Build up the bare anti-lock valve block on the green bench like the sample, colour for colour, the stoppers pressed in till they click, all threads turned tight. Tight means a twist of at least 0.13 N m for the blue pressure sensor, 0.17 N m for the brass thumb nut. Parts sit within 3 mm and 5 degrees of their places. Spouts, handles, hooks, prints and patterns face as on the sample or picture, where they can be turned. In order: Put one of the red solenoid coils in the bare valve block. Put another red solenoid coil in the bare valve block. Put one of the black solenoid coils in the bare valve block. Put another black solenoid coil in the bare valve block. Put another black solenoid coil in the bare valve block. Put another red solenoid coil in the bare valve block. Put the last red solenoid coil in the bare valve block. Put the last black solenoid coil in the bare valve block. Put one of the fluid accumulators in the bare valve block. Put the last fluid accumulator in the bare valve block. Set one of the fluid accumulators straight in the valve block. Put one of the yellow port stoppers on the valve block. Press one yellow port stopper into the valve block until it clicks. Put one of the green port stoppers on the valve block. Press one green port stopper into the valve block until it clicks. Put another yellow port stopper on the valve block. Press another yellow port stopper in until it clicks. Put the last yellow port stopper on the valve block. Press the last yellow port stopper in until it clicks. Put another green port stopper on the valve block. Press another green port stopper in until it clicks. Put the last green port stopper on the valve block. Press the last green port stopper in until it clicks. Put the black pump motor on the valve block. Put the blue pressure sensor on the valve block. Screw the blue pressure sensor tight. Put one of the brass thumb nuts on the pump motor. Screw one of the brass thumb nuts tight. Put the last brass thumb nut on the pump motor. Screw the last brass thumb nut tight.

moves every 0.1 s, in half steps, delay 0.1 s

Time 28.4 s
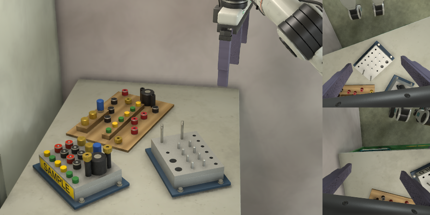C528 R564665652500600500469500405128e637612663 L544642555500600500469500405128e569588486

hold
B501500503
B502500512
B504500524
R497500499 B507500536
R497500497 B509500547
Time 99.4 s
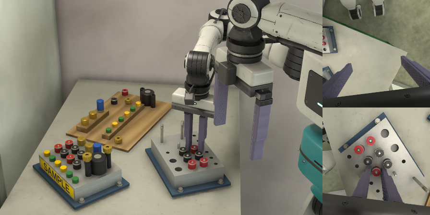C528 R527709572500600500410500543026e549641644 L540642477500600500541500409128e605588442

R500442500
R499432503
R495440512500496500500
R487458527502492499500
R473474555505484497500
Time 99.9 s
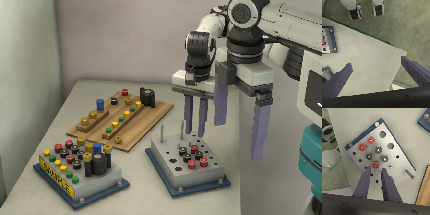C528 R526694574500600500409500541026e550639645 L540642477500600500541500409128e605588442

R459484581506476499507
R455496594506474499500
R454504597506474499500
R453508598508472498500
R453512598509472500500
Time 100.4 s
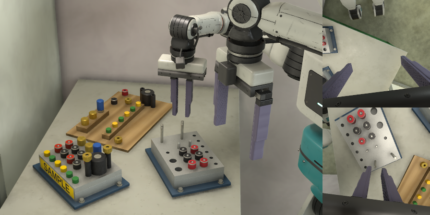C528 R514691597501600504402500521033e559642652 L540642477500600500541500409128e605588442

R452512596507474501500
R452512596507474501500
R452512596508472502500
R452512596508472502500
R452510596508472502500
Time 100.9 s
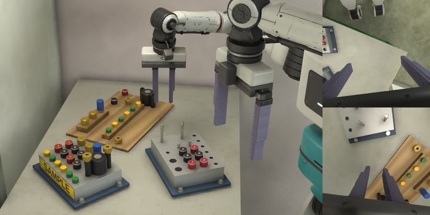C528 R502695623499599510400500495033e565644655 L540642477500600500541500409128e605588442

R449510595508472502500
R449512595508474502500
R449512595508474502500
R449512595507472505500
R449510595507472505500
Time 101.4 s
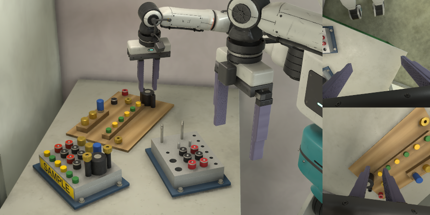C528 R489698650496599515404500470033e564644654 L540642477500600500541500409128e605588442

R448512594507472505500
R445516593507472505500
R447524592507472505500
R451534585509474504500e465490478 Le502500499
R460544569507476505500
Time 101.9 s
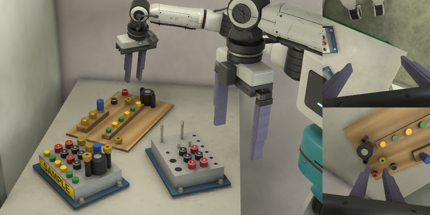C528 R476703675489598518415500447033e556643650 L540642477500600500541500409128e605588442

R466546555507478505500
R480546531505486504500
R489536508502492504500
R496518502
R497506499501498502500
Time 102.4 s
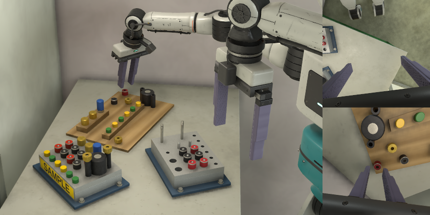C528 R470714684484597519423500436033e552644647 L540642477500600500541500409128e605588442

hold
hold
R499508498502500499500
R498516496
R498520496
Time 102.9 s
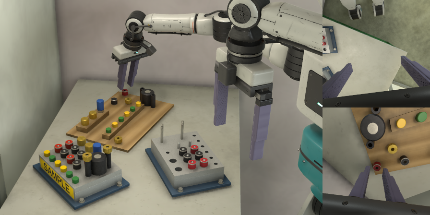C528 R470715684483597520424500435033e552644647 L540642477500600500541500409128e605588442

R500520500
R500522500
R500520500
R499512498
R500504500
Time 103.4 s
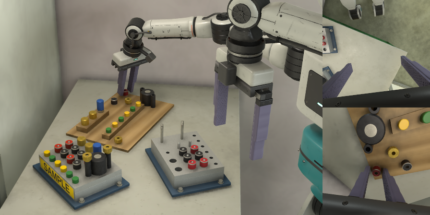C528 R470721684483597520424500435033e552645647 L540642477500600500541500409128e605588442

R500500500
R500500500500500500479
hold
hold
hold
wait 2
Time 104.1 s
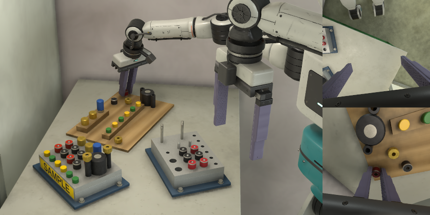C528 R470721684483597520424500435021e552645647 L540642477500600500541500409128e605588442

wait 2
R500482500
R501462497
R503442494
R506428490
R510416476
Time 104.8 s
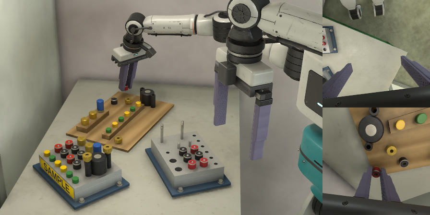C528 R470711683483597520424500435021e554643648 L540642477500600500541500409128e605588442

R515412460
R525424441
R533440426
R537460417
R539478409
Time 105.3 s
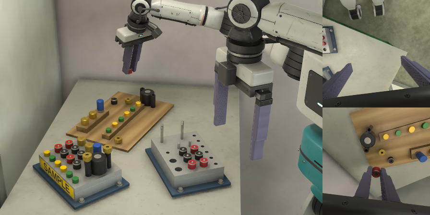C528 R476691668482596521424500435021e562643653 L540642477500600500541500409128e605588442

R541492403
R542498400
R542502400
R542502400
R542502400
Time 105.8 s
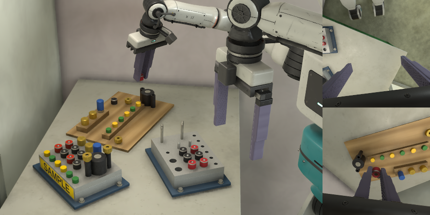C528 R487689643482596521424500436021e566645655 L540642477500600500541500409128e605588442

R542502400
R541502399
R541500399
R542502400
R542502400
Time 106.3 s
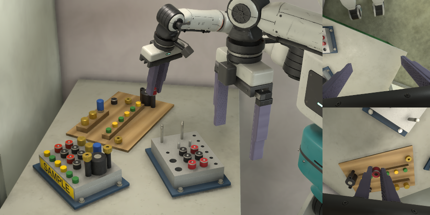C528 R498688616482596521424500436021e561643653 L540642477500600500541500409128e605588442

R542502400e456478473 Le502500499
R542502400
R541504403
R542512405
R536520415
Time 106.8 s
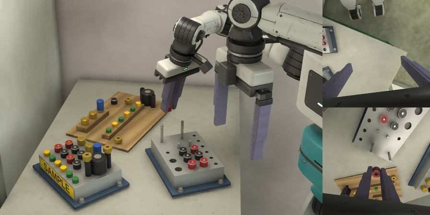C528 R510689590483596521424500436021e548637643 L540642477500600500541500409128e605588442

R530530429
R519544456e476496477
R508550482e493504495
R503544496
R500536500
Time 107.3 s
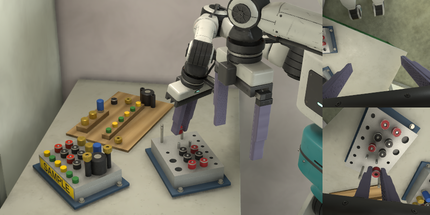C528 R515699577483596520424500435021e541637637 L540642477500600500541500409128e605588442

R498520501
hold
hold
hold
R502500499
R502504499
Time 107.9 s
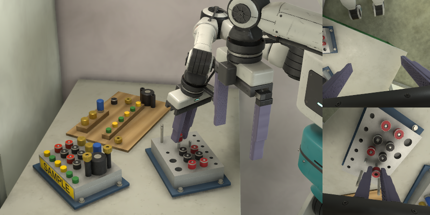C528 R515703577483597520424500435021e542637637 L540642477500600500541500409128e605588442

R502508499
R500510500
R500510500
R500510500
R500508500
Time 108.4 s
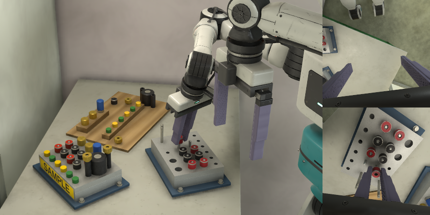C528 R515705577483597520424500435021e541638637 L540642477500600500541500409128e605588442

R500508500
R500510500
R500510500
R500510500
R500510500
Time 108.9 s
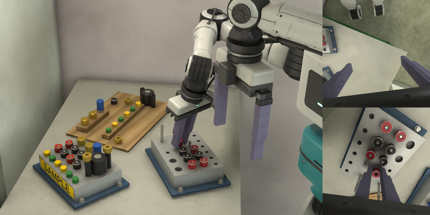C528 R515707577483597520424500435021e541639637 L540642477500600500541500409128e605588442

R500510500
R500508500
R500506500
hold
hold
R500502500500500500510
